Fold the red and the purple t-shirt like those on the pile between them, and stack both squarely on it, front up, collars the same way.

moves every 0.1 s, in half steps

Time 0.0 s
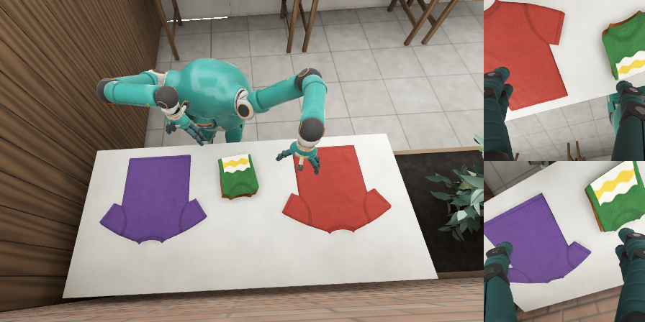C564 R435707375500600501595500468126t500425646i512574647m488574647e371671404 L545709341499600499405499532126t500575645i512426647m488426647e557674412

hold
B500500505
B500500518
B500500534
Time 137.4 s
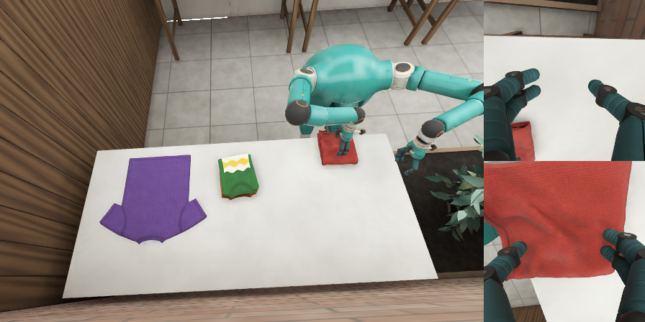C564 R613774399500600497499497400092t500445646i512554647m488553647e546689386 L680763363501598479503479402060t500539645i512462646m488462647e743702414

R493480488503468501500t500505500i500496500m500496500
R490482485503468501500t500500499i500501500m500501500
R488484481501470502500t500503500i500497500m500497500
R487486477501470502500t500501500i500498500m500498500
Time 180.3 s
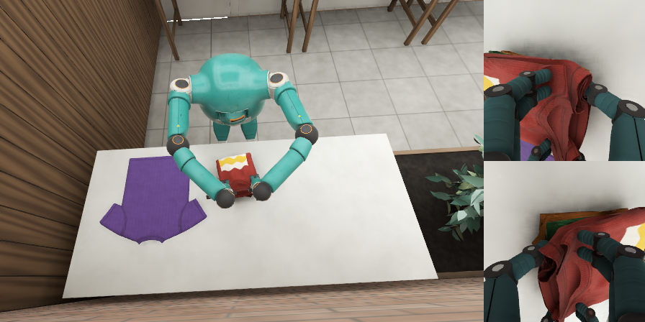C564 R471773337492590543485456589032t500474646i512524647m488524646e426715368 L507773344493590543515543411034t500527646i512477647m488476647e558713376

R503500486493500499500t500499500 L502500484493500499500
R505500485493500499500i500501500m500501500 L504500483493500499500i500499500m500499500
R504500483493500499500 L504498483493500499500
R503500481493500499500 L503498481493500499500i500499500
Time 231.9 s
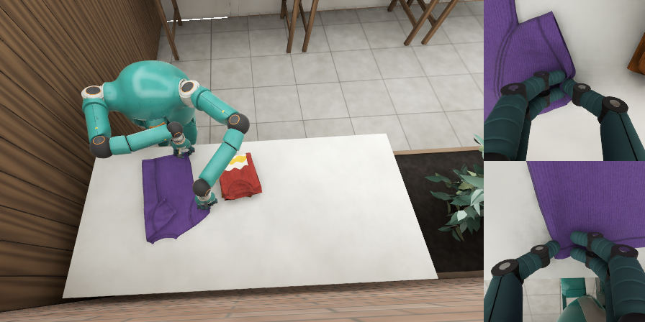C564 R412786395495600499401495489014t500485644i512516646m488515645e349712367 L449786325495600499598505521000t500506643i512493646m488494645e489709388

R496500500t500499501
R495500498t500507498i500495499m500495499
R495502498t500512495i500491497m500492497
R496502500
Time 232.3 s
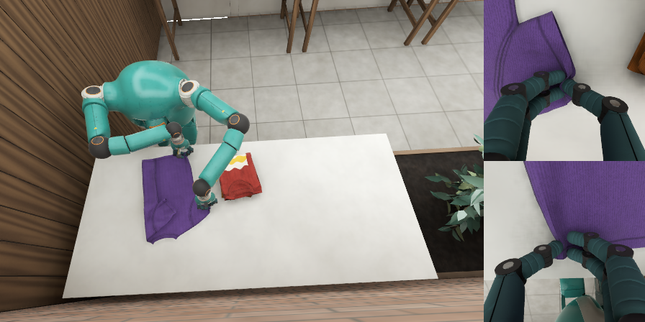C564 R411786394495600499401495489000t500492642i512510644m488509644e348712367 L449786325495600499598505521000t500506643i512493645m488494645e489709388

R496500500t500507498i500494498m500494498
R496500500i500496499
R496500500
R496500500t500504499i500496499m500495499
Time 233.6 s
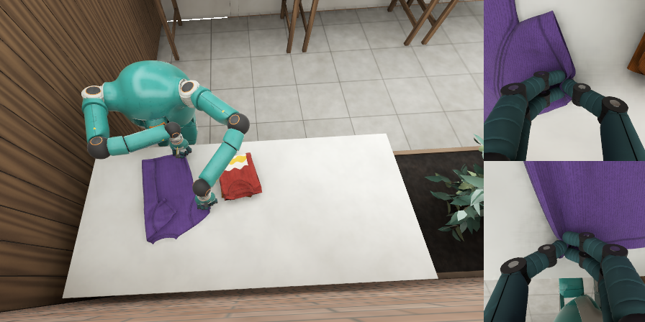C564 R410786394495600499401495489000t500494643i512506645m488507645e347712366 L449786326495600499598505521000t500506643i512493646m488494645e489709388

R497492499501500497500m500493497 L493484499499500498500
R495488498 L490478497
R493488499501500497500m500493497 L488478496501500497500
R493490499 L486476497
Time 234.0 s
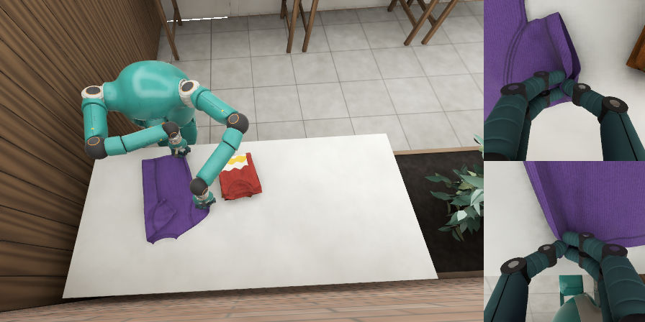C564 R409784394496600499401496489000t500494643i512506645m488507645e345711366 L447782325496600499598504521000t500506643i512493646m488494645e488707388

R493490499499500498500 L486476497501500497500
R493490499499500498500 L486476497
R493490499501500497500 L483476496499500498500
R492490497501500497500 L483474496501500497500
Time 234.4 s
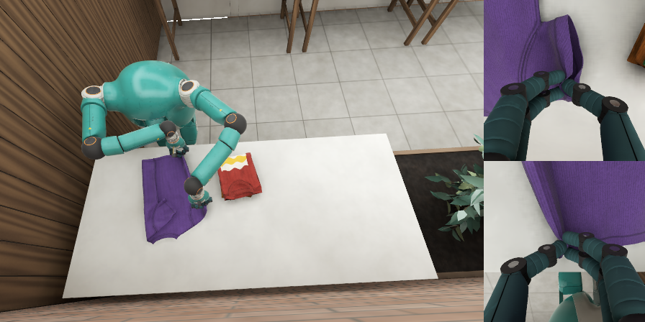C564 R407781394498600500401498489000t500494643i512506645m488506645e342710365 L444776324498600499598502521000t500506643i512493646m488494645e486705386

R490490497500500496500 L481474497501500497500
R490490497e483488496 L481472495
R490490497501500497500 L479472496499500498500
R490492497501500497500 L477472496501500497500
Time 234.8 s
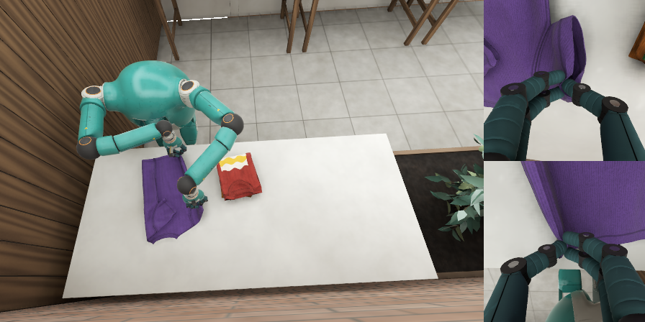C564 R405779393501600500401501489000t500494643i512506645m488506645e338708364 L439770323500600500598500521000t500506643i512493646m488494645e483703384

R488492498501500497500 L474472495501500497500
R488492496500500496500 L474472493501500497500e476482488
R488494498 L472476494
R488496498501500497500 L472478494501500497500
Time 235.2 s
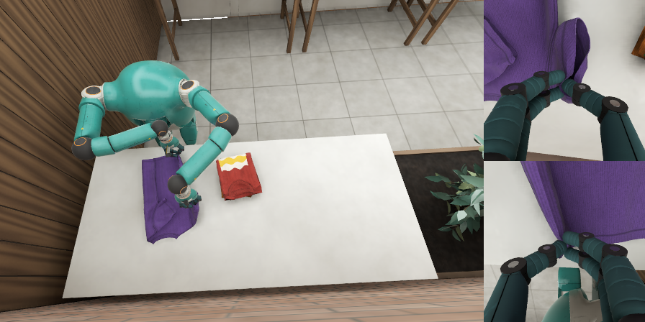C564 R403777393503600500401503489000t500494643i512506645m488506645e334708363 L434764322501600500598499521000t500506643i512493646m488494645e478700382

R490494496501500497500 L472482494
R488494496 L469482493499500498500
R488496496501500497500 L467482494499500498500
R488498496 L465484493501500497500
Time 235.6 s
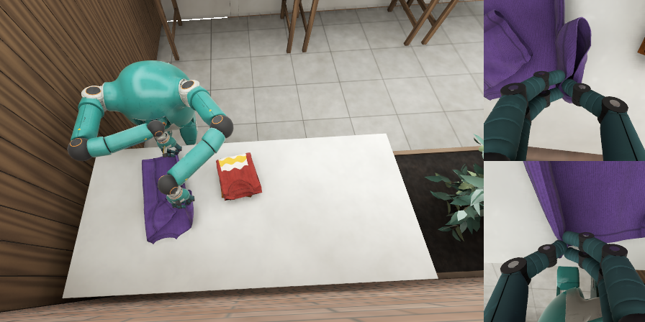C564 R400776392505600501401505489000t500494643i512506645m488506645e330708362 L427760321503600501598497521000t500506643i512493646m488494645e472699379

R486498497 L462486492
R486498497499500498500 L460486492501500497500
R486498497 L463488493
L477492496
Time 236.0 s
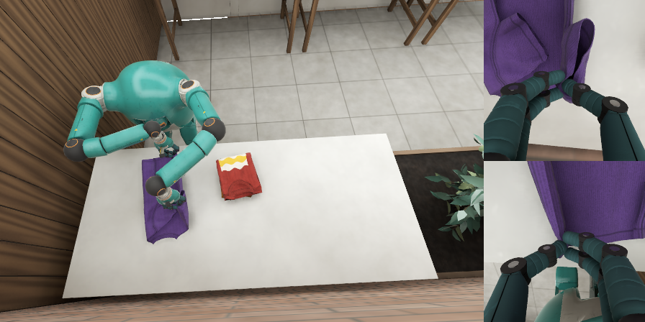C564 R397776391506600501401507489000t500494643i512506645m488506645e327708362 L419757319505600501598495521000t500506643i512493646m488494645e465698375

R497500499502500499500 L493498499
hold
hold
hold
hold
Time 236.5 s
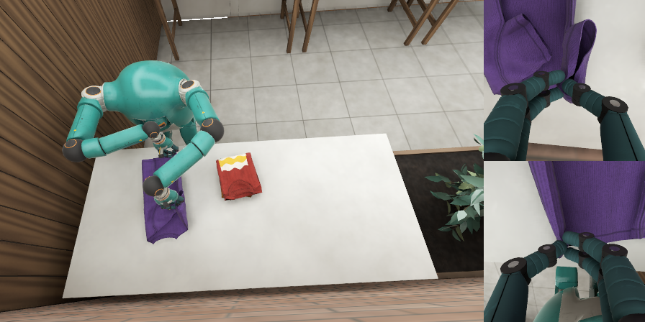C564 R397776391507600502401507489000t500494643i512506645m488506645e326708362 L418757319505600501598495521000t500506643i512493646m488494645e464698375

hold
hold
R494500500499500498500 L483504496501500497500e480496493
R487502499500500496500 L464508491500500496500e459496484
R483502496501500493500 L455510490500500494500
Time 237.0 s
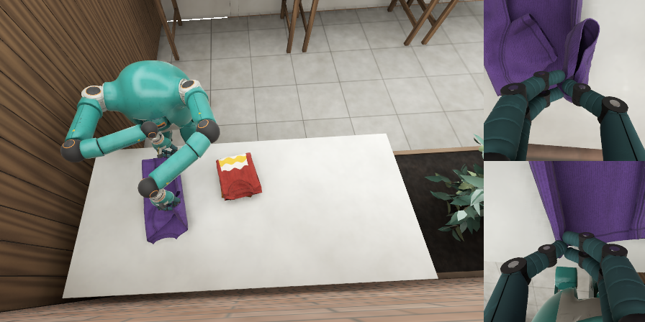C564 R395776391509600502401509489000t500494643i512506645m488506645e324708361 L413758318507600502597493521000t500506643i512493646m488494645e460697373

R485502495 L458512491501500493500
R487504494500500496500 L462510492
R486504497502500495500 L465512493500500496500
R486504497502500495500 L465514493500500496500
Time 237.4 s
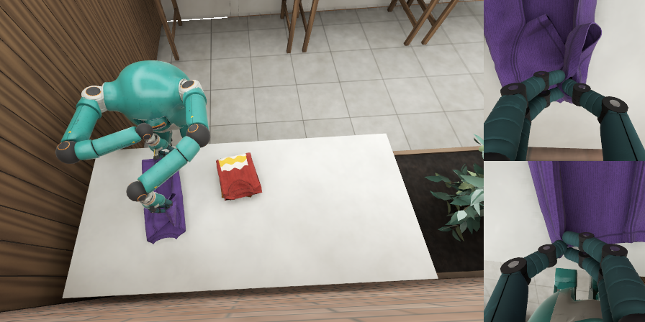C564 R392777390513599503401513490000t500494643i512506645m488506645e318710361 L405761316511599502597488521000t500506643i512493646m488494645e450699370

R488504496500500494500 L465516493500500496500
R488506496500500494500 L469516493502500495500
R488504496502500495500 L472516494501500493500
R490504497502500495500 L474518493500500494500
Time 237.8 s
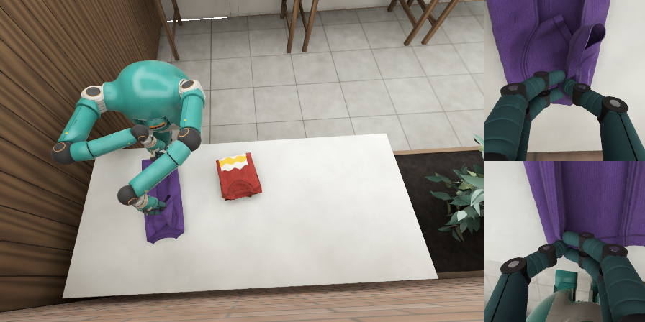C564 R390778390517598504402518490000t500494643i512506645m488506645e312712360 L398764314516599504596484521000t500506643i512493646m488494645e441702367

R490506497e478500500 L474518493500500496500
R490508497500500496500 L476520495500500496500
R490506497500500496500 L476520495500500496500
R490508497500500496500i500494498 L477524496502500495500
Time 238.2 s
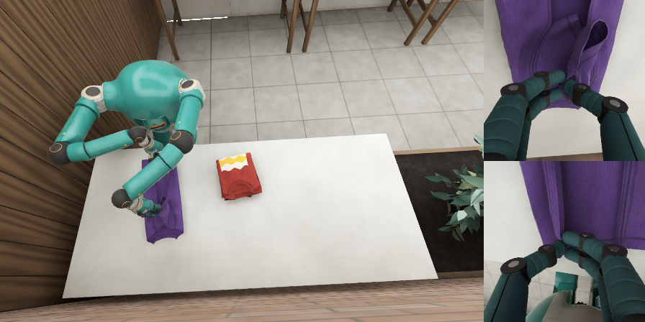C564 R388779389521598504403521490000t500494643i512506645m488506645e308713361 L393769313519598504596480521000t500506643i512493646m488494645e433705366

R490508497500500496500 L479524496502500495500
R490508497 L479524496500500494500
R490508497500500496500t500508497m500493497 L481524495500500494500
R492510497502500495500 L483526496500500496500
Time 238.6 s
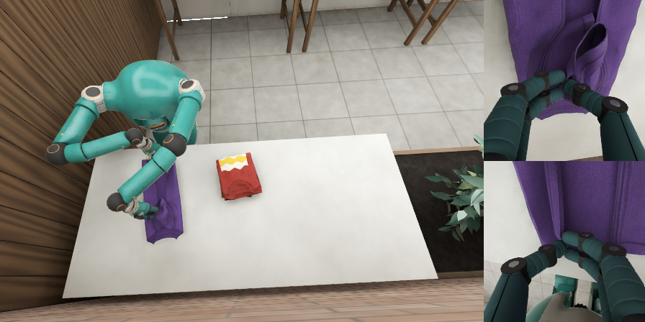C564 R386781389524597505404524490000t500495643i512506645m488506645e304715361 L389774312523597505595476521000t500506643i512493646m488494645e425709365

R492510497502500495500 L483530496500500496500
R493510499t500508496i500493497m500492497 L486530497500500496500
R494510500500500496500 L487526499500500496500
R497506499 L493516499
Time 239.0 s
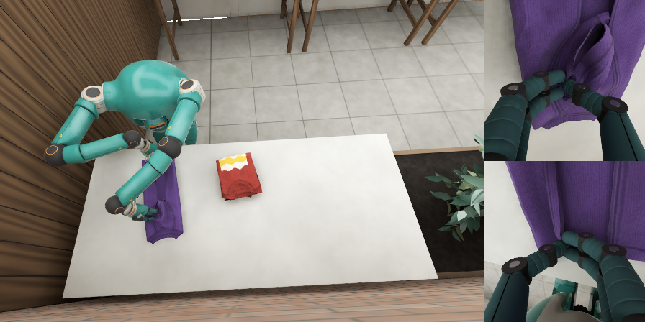C564 R385783389527596506404528490000t500495643i512506645m488506646e300717361 L386780312527596506594473521000t500506643i512493646m488494645e418714366

L497506499
L499500498500500500500
L500500500
hold
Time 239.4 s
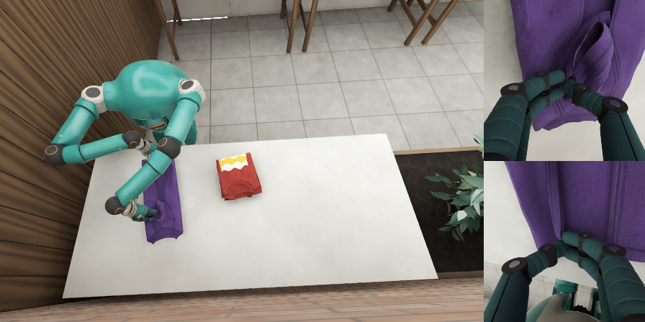C564 R385783389527596506404528490000t500495643i512506645m488506646e299718361 L385780312527596506594473521000t500506643i512493646m488494645e417715366

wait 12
Rt500506497i500495498m500494497 Lt500494498i500506498m500505498
Rt500499500i500501500m500500499 Lt500501500i500500499m500499500
Rt500493502i500505501m500505501 Lt500507502i500495501m500494501
R497500499t500488502i500511501m500510501 L499500498501500502500t500512502i500491501m500490501
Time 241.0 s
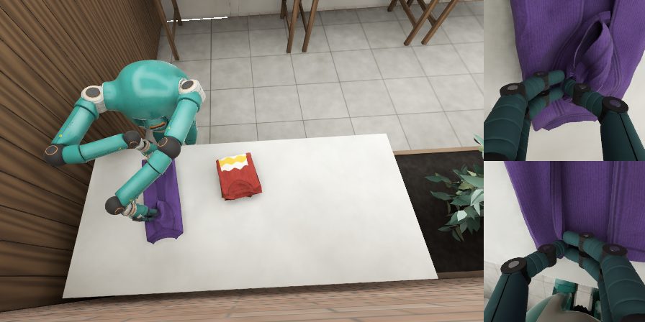C564 R385783389527596506404528490000t500493644i512507646m488508646e300717361 L386780312527596506594473521000t500508644i512492645m488492646e417715366

Rt500492502i500507501m500506501 Lt500509502i500494501m500493501
Rt500491500i500509500m500509500 L498500501t500509501i500492501m500492501
Rt500496500i500504500m500504500 L498500501t500504500i500496500m500496500
R498500501t500493500i500507500m500507500 Lt500506500i500493500m500494500
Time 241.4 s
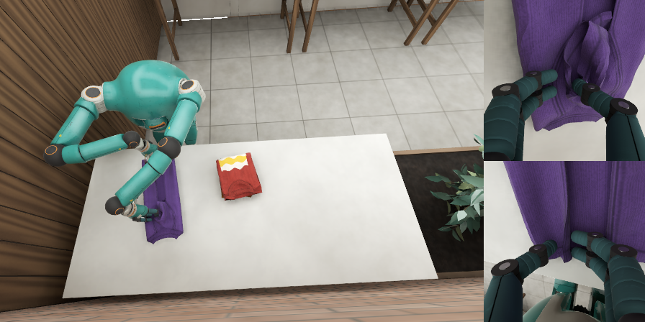C564 R384783388527596506404528490017t500483645i512516646m488516646e299717361 L385780312526596506594473521018t500518646i512483647m488483647e417715366

L497500499499500503500
R496500500 L497500499499500507500
R493500499501500502500 L497500499497500514500m500498500e530486494
R490498497499500503500 L496502500496500517500
